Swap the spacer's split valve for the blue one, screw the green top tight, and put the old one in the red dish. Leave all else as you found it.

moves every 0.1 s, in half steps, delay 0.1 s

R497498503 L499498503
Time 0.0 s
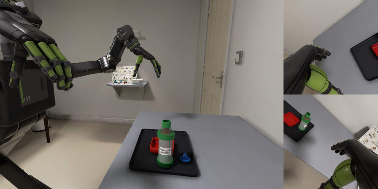C512 R447512332500600499600500493096t515488623i521606624m504606625r487607622l472604602e363485292 L505515443500600500400500507096t515512623i521394624m504394625r487393622l472396602e446505503

R497494503 L499494503
R499482503e500484500 L496482502e500484500
R498466501e500468500 L496466502e500468500
R498452501e500456500 L499452503e500458500
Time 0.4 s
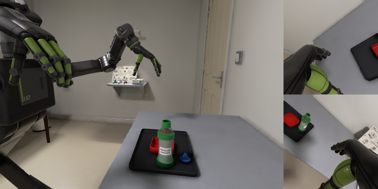C512 R447509332500600500600500493096t515488623i521606624m504606625r487607622l472604602e363483292 L505513443500600500400500507096t515512623i521394624m504394625r487393622l472396602e446504503

R497444503e499450503 L499446503e501452497
R497446503e499452503 L497448503e499452498
R498456501e500458500 L497456503e500458500
R498458501e500460500 L497458503e500460500
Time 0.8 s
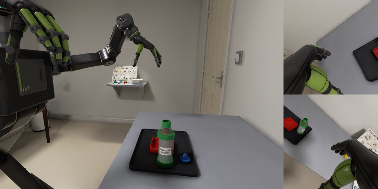C512 R447497332500600500600500492096t515488623i521606624m504606625r487607622l472604602e362471292 L505501444500600500400500507096t515512623i521394624m504394625r487393622l472396602e446491503

R497460503e500460500 L498460501e500462500
R497460503e502462499 L498462501e500462500
R497460503e502460499 L498460501e500462500
R499462503e502460499 L497460503e501462502
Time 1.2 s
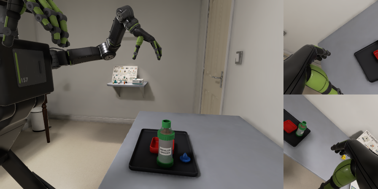C512 R447489332500600500600500493096t515488623i521606624m504606625r487607622l472604602e362464292 L505493443500600500400500507096t515512623i521394624m504394625r487393622l472396602e446485503

R499470503e501468497 L497470503e500468504
R496486502e501484497
hold
hold
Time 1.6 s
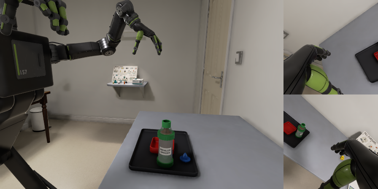C512 R447485332500600500600500493096t515488623i521606624m504606625r487607622l472604602e362458292 L505489443500600500400500507096t515512623i521394624m504394625r487393622l472396602e446478503

hold
R497494503
hold
B504504499
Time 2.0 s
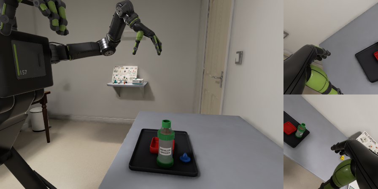C512 R447485332500600500600500493096t515488623i521606624m504606625r487607622l472604602e362458292 L505489443500600500400500507096t515512623i521394624m504394625r487393622l472396602e446478503

B512510498
B522518496
B531525495
B538531494
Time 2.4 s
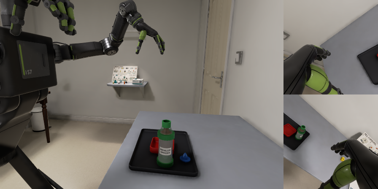C512 R452485335500600500600500492096t515488623i521606624m504606625r487607622l472604602e367457296 L511488446501600500400501508096t515512623i521394624m504394625r487393622l472396602e452479507

B543536493
B547539492
B549540491
B549540491
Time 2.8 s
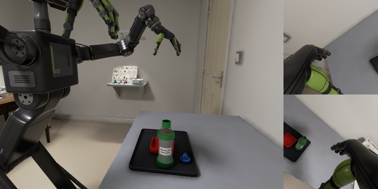C512 R472485349500600499599500490096t515488623i521606624m504606625r487607622l472604602e384457310 L534489459500600500401500510096t515512623i521394624m504394625r487393622l472396602e473479519

B547538492
B544536492
B539532493
B532527494
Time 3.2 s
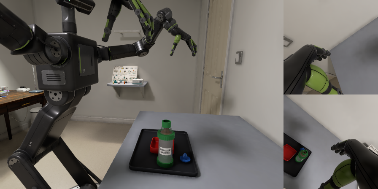C512 R492485361499600500599500487096t515488623i521606624m504606625r487607622l472604602e403458324 L557489469500600500401500513096t515512623i521394624m504394625r487393622l472396602e498478531

B524520496
B515512498
hold
hold
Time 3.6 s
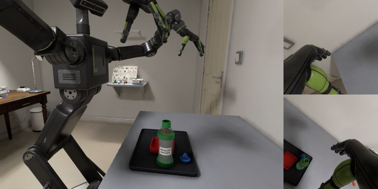C512 R502485367499600499599501486096t515488623i521606624m504606625r487607622l472604602e413459332 L567489475500600500401500514096t515512623i521394624m504394625r487393622l472396602e512478538

hold
hold
hold
hold
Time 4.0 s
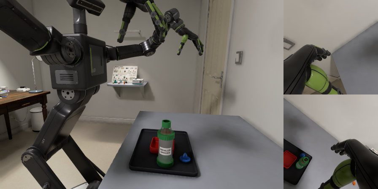C512 R500485366500600500599500486096t515488623i521606624m504606625r487607622l472604602e413458332 L565488473501600500401501514096t515512623i521394624m504394625r487393622l472396602e511478537

hold
hold
hold
hold
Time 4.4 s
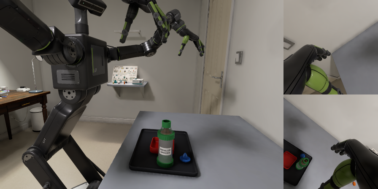C512 R501485366500600500599500486096t515488623i521606624m504606625r487607622l472604602e414458332 L567489474500600500401500514096t515512623i521394624m504394625r487393622l472396602e511478537

hold
R500498504502500499500
R500498509506502499500
R500498513512504498500
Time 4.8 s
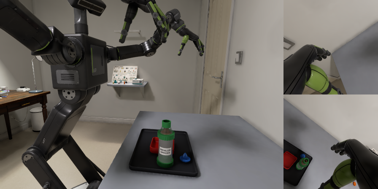C512 R501485366500600501599500486096t515488623i521606624m504606625r487607622l472604602e414458332 L566489474500600500401500514096t515512623i521394624m504394625r487393622l472396602e511478537

R501498520521508496500e496502500
R500498527528510497500e490504498
R501496533537512497500e492508497
R504494538543514496500e491514496
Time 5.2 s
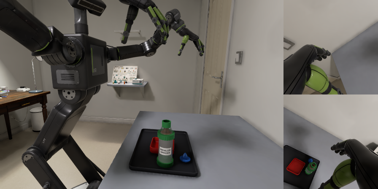C512 R502485373503597522598502478096t515488623i521606624m504606625r487607622l472604602e412460331 L566489474500600500401500514096t515512623i521394624m504394625r487393622l472396602e511478537

R504488543550516497500e491514496
R506482546558520499500e490516494
R507476548565522500500e492522493
R506468546573524503500e492526493
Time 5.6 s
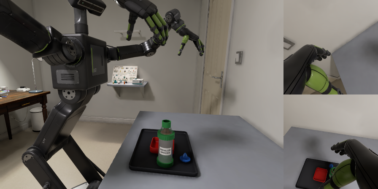C512 R504482382510583555594510468096t515488623i521606624m504606625r487607622l472604602e410462330 L566489474500600500401500514096t515512623i521394624m504394625r487393622l472396602e511478537

R508456546581524505500e491528491
R509448540588526509500e492528493
R512442532593526515500e496530493
R514436522599524521500e498532492
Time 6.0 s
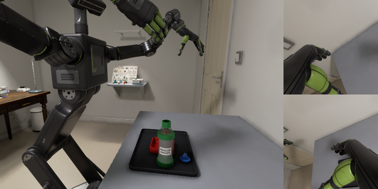C512 R506471393521536591586537466096t515488623i521606624m504606625r487607622l472604602e408468329 L566489474500600500401500514096t515512623i521394624m504394625r487393622l472396602e511478537

R518432509606524526500e500534491
R520430494610522531500e503534492
R521434480615518535500
R525444467620514541500
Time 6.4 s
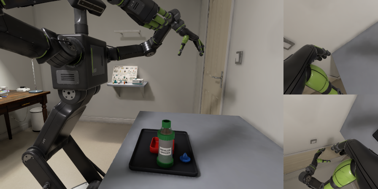C512 R512453393537465586571571498096t515488623i521606624m504606625r487607622l472604602e408475327 L566489474500600500401500514096t515512623i521394624m504394625r487393622l472396602e511478537

R532458457622510545500
R534474449623506547500
R539494444624504548500
R541514445624500553500
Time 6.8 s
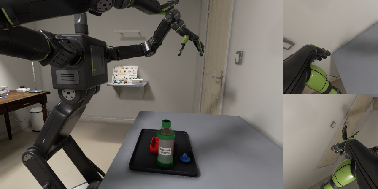C512 R520444381563427527547563562096t515488623i521606624m504606625r487607622l472604602e410482326 L566489474500600500401500514096t515512623i521394624m504394625r487393622l472396602e511478537

R542534451624498553500
R542550460624498553500
R540568473622498554500
R535584484619500556500e532518497
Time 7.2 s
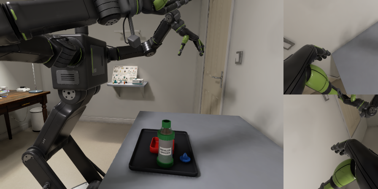C512 R531454368588462470532500595096t515488623i521606624m504606625r487607622l472604602e416489324 L566489474500600500401500514096t515512623i521394624m504394625r487393622l472396602e511478537

R528592497614504556500e531510500 Le500498500
R522596507609508554500e534506500 Le501500497
R514600518602514553500e537508501 Le500502496
R503600523596520554500e541508501
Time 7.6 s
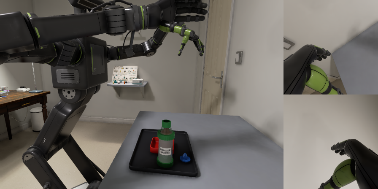C512 R538481368585540466552440560096t515488623i521606624m504606625r487607622l472604602e425493324 L566489474500600500401500514096t515512623i521394624m504394625r487393622l472396602e511478537

R493598526587524554500e538502500
R484596526577530553500e537496501
R476588524564536550500e538492503
R470578520552538548500e538490503
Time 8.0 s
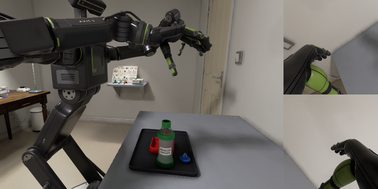C512 R535502373559580486581443514096t515488623i521606624m504606625r487607622l472604602e431493325 L566489474500600500401500514096t515512623i521394624m504394625r487393622l472396602e511478537

R464566514543540543500e536488504
R460556509532540540500e532486506 Le498502501
R459544503523540535500e531484509
R459534499516538530500e526484507
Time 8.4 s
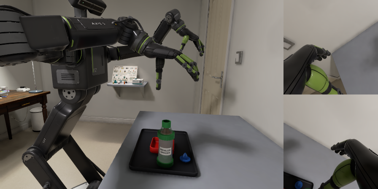C512 R525518376525597500592476470096t515488623i521606624m504606625r487607622l472604602e439489326 L566489474500600500401500514096t515512623i521394624m504394625r487393622l472396602e511478538

R461526495509534527500e523486506
R465522493505530522500e522488507
R468516494503528519500e519488506
R470512495499524516500e515486503
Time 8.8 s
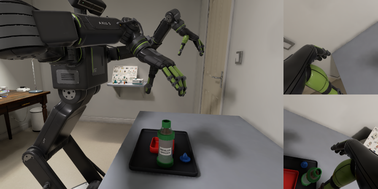C512 R517524374508600502585494447096t515488623i521606624m504606625r487607622l472604602e442486327 L566489474500600500401500514096t515512623i521394624m504394625r487393622l472396602e511478538

R475506495497520513500
R480504497498514510500
R485502497499510507500
R490500498500506504500
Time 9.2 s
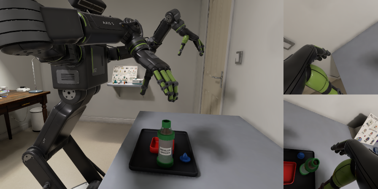C512 R513525373501600500579499438096t515488623i521606624m504606625r487607622l472604602e444485328 L566489474500600500401500514096t515512623i521394624m504394625r487393622l472396602e511478538

hold
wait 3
R496496502
R497494504
hold
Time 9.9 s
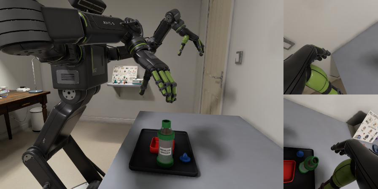C512 R512525372500600500578501437096t515488623i521606624m504606625r487607622l472604602e445485328 L566489474500600500401500514096t515512623i521394624m504394625r487393622l472396602e511478538

hold
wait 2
Ri501500500r500495501
Rm501500500r500472499l501485506
Ri502500500m502500500r501440477l505454502
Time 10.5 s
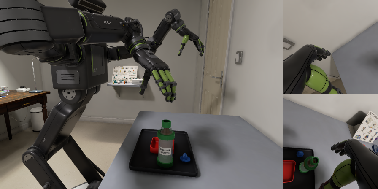C512 R512525372500600501578500437096t515488623i522606624m504606625r487603622l472604603e445485328 L566489474500600500401500514096t515512623i521394624m504394625r487393622l472396602e511478538

Rr502442452l507437477
Rr505468448l506454454
Rr502494469l504483458
Rr500500489l501499481
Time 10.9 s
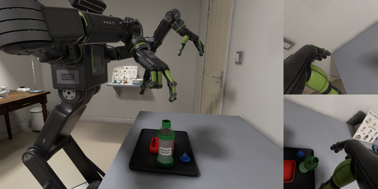C512 R512525372500600500578500437096t515488623i523606624m506606625r490540569l478538566e445485328 L566489474500600500401500514096t515512623i521394624m504394625r487393622l472396602e511478538

Rl500502495
R500504500t500509501i500488501m500491500r500500499l501501497 L495506498497500499500t500491501i500509501m500509500r500510500l500507504
R510516497t500512501i500485501m500488500r500500499 L488522490489500501500t500494502i500503501m500502500r500506500l500504502
R521532493t500514501i501487500m500488500 L481540481480498501500t500497501i500502501m500502500r500501500l500501501
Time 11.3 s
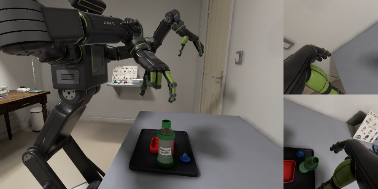C512 R512526372500600501578500437092t515493624i523598626m506601625r490540567l479539560e445485328 L566490473501600498401501514093t515507624i521400625m504399625r488399622l472399604e511478538

R533550490497502499500t500505500i501496500m500490500 L471560470470498502500t500495500i500504500m500505500r500505500l500504502
R535556489t500506500i500497500m500495500e518514504 L465576462462498504500t500497500i500505500m500505500r500505500
R528548492t500502500m501500500e513510503 L465580462455498505500t500497499m500505500l500503502
R516532496t500511500i499494500m500497500r500500499l500500499e507506501 L462582461450496503500t500499500i500501500m500501500r500502500
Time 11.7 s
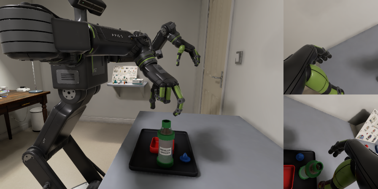C512 R520537370500600499577500436071t515503624i524589625m506590625r490540566l479539560e448488328 L560504464498597474401501512085t515503625i521404626m504402625r488404622l472404607e510490544

R504512500t500503500i500499500m500498500r499500500l500499500 L460584462448496504500t500486501i500507501m500504500
Rt500499500i500501500 L462582461448498504500t500499500i500502500m500502500
R498496501t500496500r500500501 L464584460446496505500t500494500i500502500m500502500
L463588458446496505500t500506499i500498499
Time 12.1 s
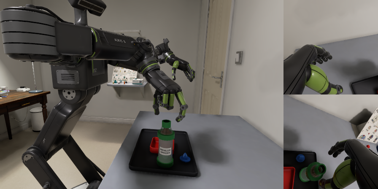C512 R521540369500600499577500436066t515507624i523587625m506588625r490540566l479539560e449489329 L552522454496579439400502509075t515496625i521407626m504406625r488405622l472406607e503511552

L463588458448498504500
Rl500501500 L462588457447498503500
L460588458448496504500
L460588458451496505500
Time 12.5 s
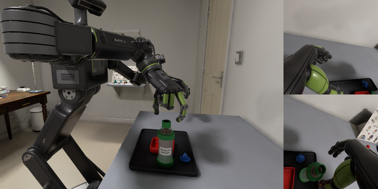C512 R521540369500600499577500436068t515505624i523588625m506588625r490540566l479539560e449489329 L543542442496545411400501505080t515501624i521406625m504406625r488405622l472406607e485540553

L462588457454498503500
L465582462461498502500
L474566471471498501500
L484544481482498500500
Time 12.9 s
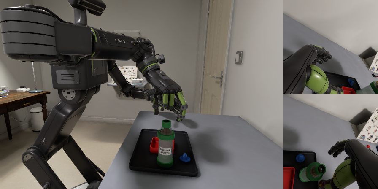C512 R521540369500600499577500436068t515505624i523588625m506588625r490540566l479539560e449489329 L537558434496519402400500504080t515501624i521406625m504406625r488405622l472406607e472554546

L492520493
hold
hold
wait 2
L497496504
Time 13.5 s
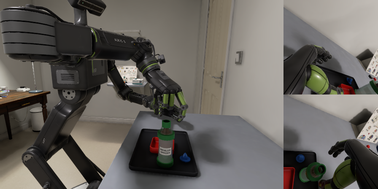C512 R521540369500600499577500436068t515505624i523588625m506588625r490540566l479539560e449489329 L536562432497514401400500503080t515501624i521406625m504406625r488405622l472406607e467558542

L497494504
L497496504498500501500
hold
hold
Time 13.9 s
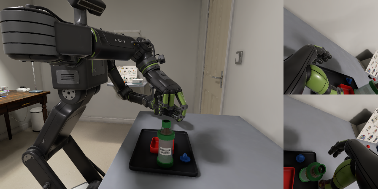C512 R521540369500600499577500436068t515505624i523588625m506588625r490540566l479539560e449489329 L535561433497514401400500503080t515501624i521406625m504406625r488405622l472406607e467558542

hold
R497522508t500502500i500499500m500499500r500500499
R497546515499498498500t500507500i500497500m500497500r500501498l500500499
R497556515t500502500i500499500m500499500r500500499l501500500
R497554511t500499500r500500501
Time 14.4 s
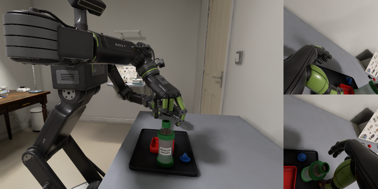C512 R521545370500600499578499437065t515507625i523587625m506587625r490540566l479539559e450491329 L535561433497514401400500504080t515501624i521406625m504406625r488405622l472406607e467558542

R497546506i500501500r500500501
R497534504
R498516501
hold
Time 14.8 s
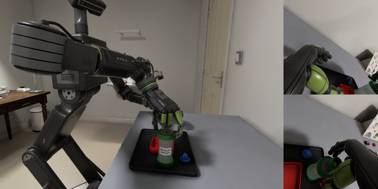C512 R521556372501600499578499437065t515507625i523587625m506587625r490540566l479539560e451495330 L535561433497514401400500504080t515501624i521406625m504406625r488405622l472406607e467558542

hold
Rt500505500i500495500m500495500
hold
Ri500495500m500495500
Rt500504500i500495500m500495500
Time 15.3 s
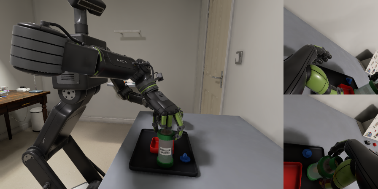C512 R521556371501600499578499437057t515511625i523582625m506583625r490540566l479539560e451495330 L535561433496514401400500504080t515501624i521406625m504406625r488405622l472406607e467558542

Rt500504500i500495500m500495500
Rt500504500i500495500m500495500
Rt500506500i500498500m500497500
Rt501519497i499492499m500492498r500500497l500500498
